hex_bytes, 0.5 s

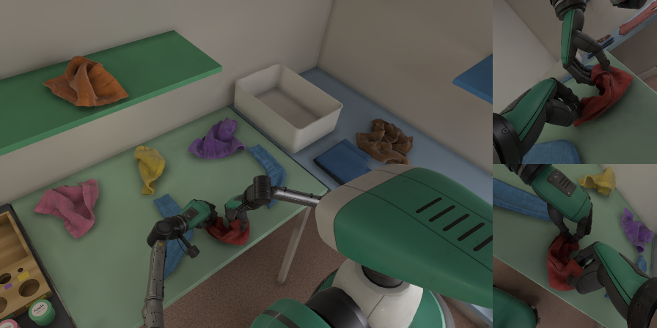R 63 977 658, 18 97 -18, -69 25 68, 16, tips 15 32 124, 21 62 125, 4 65 125, -13 59 122, -28 60 109. L -27 994 685, 33 86 39, -54 51 -67, 3, tips 15 -38 124, 21 -56 126, 4 -56 126, -13 -57 122, -28 -59 109. Base. Camera 1015, 6 72 69, 100 -9 0

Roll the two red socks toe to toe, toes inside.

8027D77E16458117FDD67800800800800800800800800800800800800800800800800800800800800800E77800800800800800800800800800800800800800800800800800800
